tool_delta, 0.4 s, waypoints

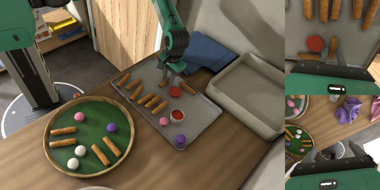R -444 423 164, 0 100 0, -92 0 -38, 110. L 156 662 604, -1 100 0, -66 0 75, 29. Base. Camera 1475, 5 79 61, 100 -6 0

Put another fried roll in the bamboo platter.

R500500500500500500500 L500500516500500500494 B500500500
